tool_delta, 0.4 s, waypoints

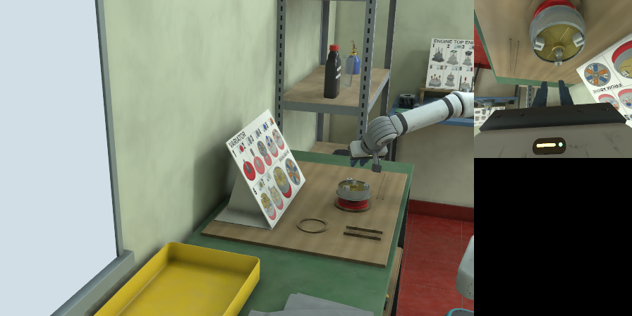R 400 644 1742, -13 71 69, -98 -1 -18, 22. Base. Camera 799, 0 34 94, 100 0 0

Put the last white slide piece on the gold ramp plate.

R496422461500500500538 B500500500
